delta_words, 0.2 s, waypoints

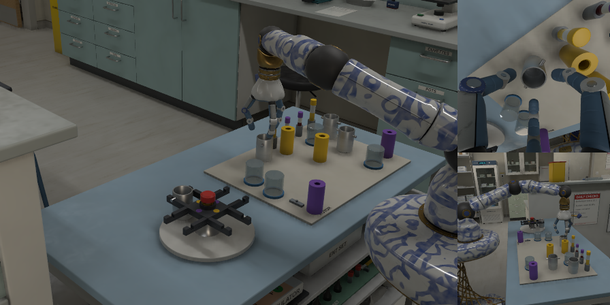R 123 657 1518, -1 100 0, 96 1 -27, 60, tips 0 -38 147, 33 19 146, -33 19 146. Base. Camera 764, 1 44 90, 100 -3 0

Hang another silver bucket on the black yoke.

R down 20 close 1t500500499i500500500m500499500 B500500499
